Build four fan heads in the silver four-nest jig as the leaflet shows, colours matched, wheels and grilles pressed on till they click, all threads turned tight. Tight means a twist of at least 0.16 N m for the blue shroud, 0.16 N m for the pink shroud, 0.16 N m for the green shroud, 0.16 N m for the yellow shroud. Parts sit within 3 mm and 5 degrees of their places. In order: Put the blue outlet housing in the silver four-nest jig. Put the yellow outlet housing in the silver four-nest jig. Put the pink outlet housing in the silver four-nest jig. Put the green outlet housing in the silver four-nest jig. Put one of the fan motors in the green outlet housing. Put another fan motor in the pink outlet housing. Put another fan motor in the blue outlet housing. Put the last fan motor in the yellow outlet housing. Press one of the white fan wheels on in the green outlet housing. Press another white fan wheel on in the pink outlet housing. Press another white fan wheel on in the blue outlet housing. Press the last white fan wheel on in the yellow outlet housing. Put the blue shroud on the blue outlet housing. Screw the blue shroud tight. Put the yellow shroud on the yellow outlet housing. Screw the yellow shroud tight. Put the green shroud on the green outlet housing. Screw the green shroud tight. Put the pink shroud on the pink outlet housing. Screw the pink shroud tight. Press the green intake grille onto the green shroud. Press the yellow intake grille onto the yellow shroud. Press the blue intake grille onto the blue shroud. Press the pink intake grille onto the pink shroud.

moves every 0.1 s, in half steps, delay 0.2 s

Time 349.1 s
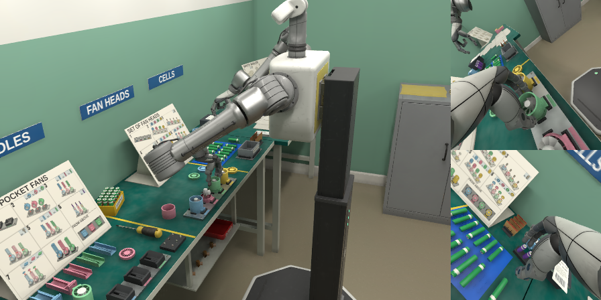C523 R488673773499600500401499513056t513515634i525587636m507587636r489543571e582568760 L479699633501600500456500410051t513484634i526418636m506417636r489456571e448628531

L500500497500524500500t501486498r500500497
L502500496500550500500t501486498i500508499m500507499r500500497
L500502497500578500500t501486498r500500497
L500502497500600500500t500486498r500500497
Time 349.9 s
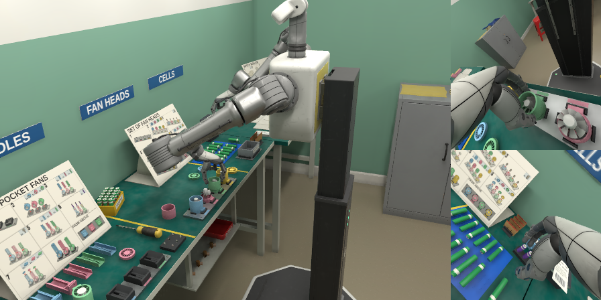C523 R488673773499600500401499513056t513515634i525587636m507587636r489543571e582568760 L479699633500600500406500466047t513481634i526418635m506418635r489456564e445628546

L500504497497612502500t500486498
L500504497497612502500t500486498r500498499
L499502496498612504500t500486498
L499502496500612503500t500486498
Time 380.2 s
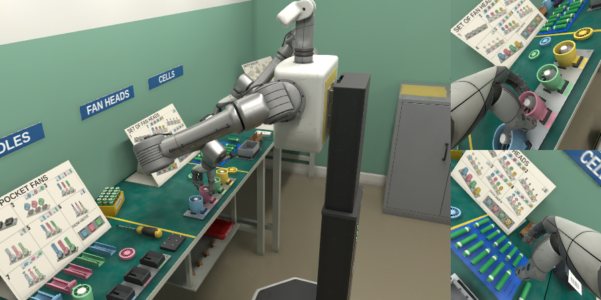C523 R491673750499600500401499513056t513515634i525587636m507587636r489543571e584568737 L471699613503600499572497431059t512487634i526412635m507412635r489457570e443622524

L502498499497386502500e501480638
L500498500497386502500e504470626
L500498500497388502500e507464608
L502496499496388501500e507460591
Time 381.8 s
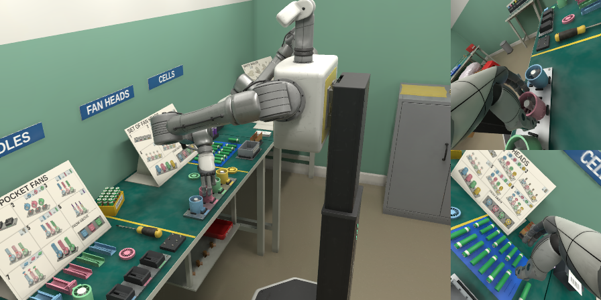C523 R491673750499600500401499513056t513515634i525587636m507587636r489543571e585568737 L471699613500600501480499598059t512487634i526412635m507412635r489456571e446615567

Li500505500m500505500
Lt501496500i500505500m500505500
Lt500501500i500501500m500501500
Lt501490499i499504500m500504499r500500499
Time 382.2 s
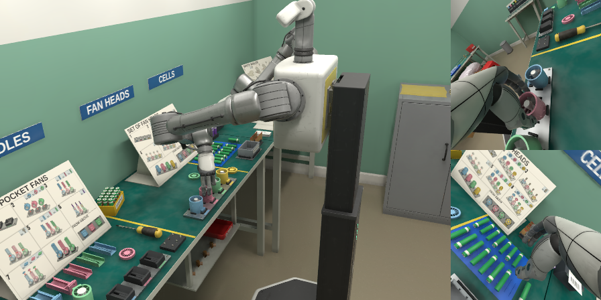C523 R491673750499600500401499513056t513515634i525587636m507587636r489543571e585568737 L471699613500600501480499598050t513483634i526417635m507417636r489456571e446615567

Lt501480496i499508498m500508497r500500497
Lt502473494i499513497m500512496
L500500497500518500500t502475495r500500497
L500500497500544500500t502474495i498515498m500514497r500500497
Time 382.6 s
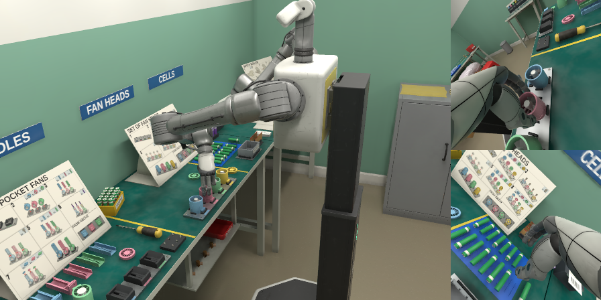C523 R491673750499600500401499513056t513515634i525587636m507587636r489543571e585568737 L471699613500600501480499598048t513482634i526418636m507418635r489456570e446615567

L502500499500572500500t502474494i498514498r500500497
L502502499501596502500t502474494r500500497
L502504499501608502500t502474494r500499497
L500504500500612500500t502474494r500499497
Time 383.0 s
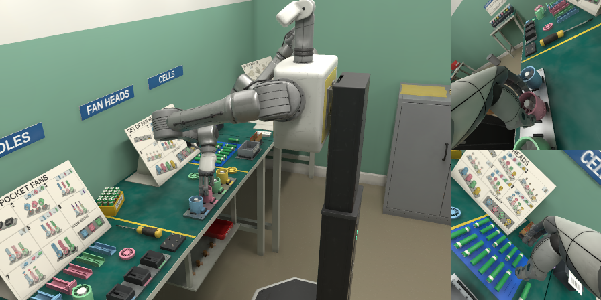C523 R491673750499600500401499513056t513515634i525587636m507587636r489543571e585568737 L471700613501600501521499598046t513481634i526418635m507418635r489456565e447609573

L500504500500612500500t502474494r500499497
L502504499500612500500t502474494r500499498
L502504499500614500500t502474494
L502504499500614500500t502474494r500499499
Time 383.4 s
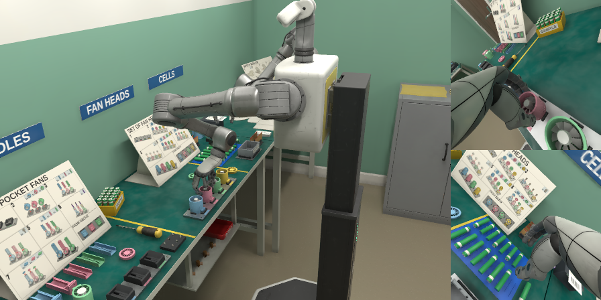C523 R491673750499600500401499513056t513515634i525587636m507587636r489543571e584568737 L471700613501600501587499549046t513481634i526418635m507418635r489455562e446596579

L503504500502612499500t502474494
L503504498502612499500t502474494
L503504498502598499500t502473494
L503504498502574499500t502473494
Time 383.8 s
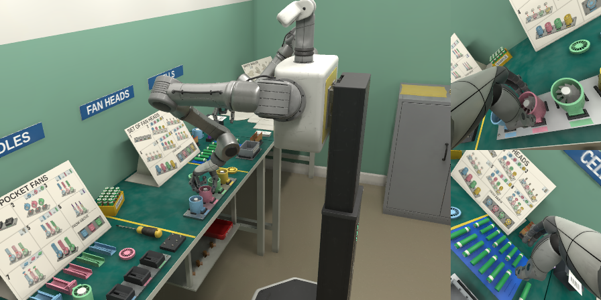C523 R491673750499600500401499513056t513515634i525587636m507587636r489543571e584568737 L471700613501600500594499466046t513481634i526419635m507419635r489454560e445583579

L505504496502558499500t502474494e489480476
L506504498500554497500t502473494e460522402
L506504498500562497500t502474494e443562324
L501504494502578499500t502473494e460548339
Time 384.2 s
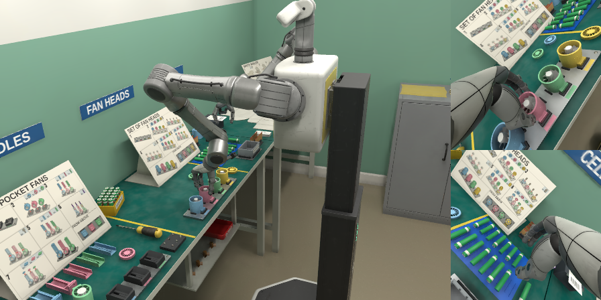C523 R491673751499600500401499513056t513515634i525587636m507587636r489543571e584568737 L471700614501600499562499421046t513481634i526419635m507419635r489454560e441579568

L500506493503594498500t501473494e483502415
L504506495502604496500t501474494e498468484
L505504496500606497500t501474494e508450540
L502504496500590497500t501474494
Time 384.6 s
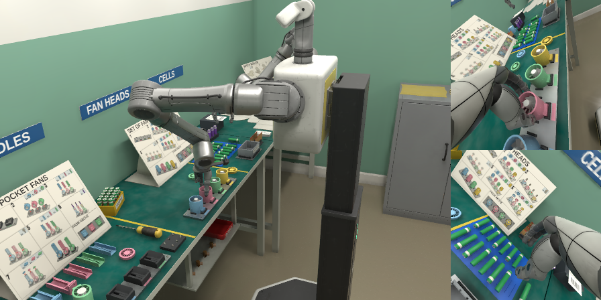C523 R490673750499600500401499513056t513515634i525587636m507587636r489543571e585568737 L471700613500600499513499401046t513481634i526419635m507419635r489454560e436582548

L502504496500570497500t501473494
L501504494500558497500t501473494m500512497e528472589
L501504494499552498500t501473494
L502504496499550498500t501474494e537488590
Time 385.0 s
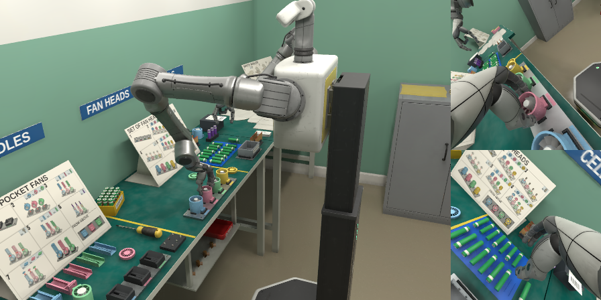C523 R491673751499600500401499513056t513515634i525587636m507587636r489543571e584568737 L471700613499600500448499414046t513482634i526419635m507419635r489454560e439572560

L502504496499546498500t501473494
L502504496499528498500t501474494
Lt501474494
Lt501474494
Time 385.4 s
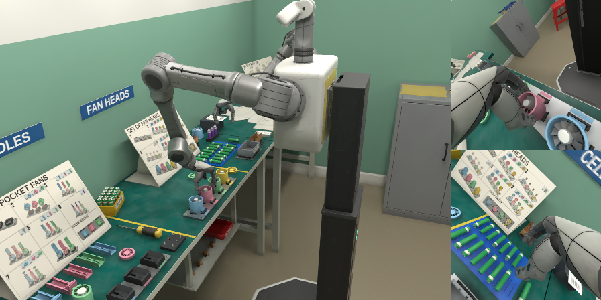C523 R491673750499600500401499513056t513515634i525587636m507587636r489543571e585568737 L471700613500600500421500439046t513481634i525419635m505419635r489454560e445568576

L502502496t500474494
Lt500482497i499510499m501509498
Lt500495500i500503500m500503500
Lt500501500i500500499m500499500
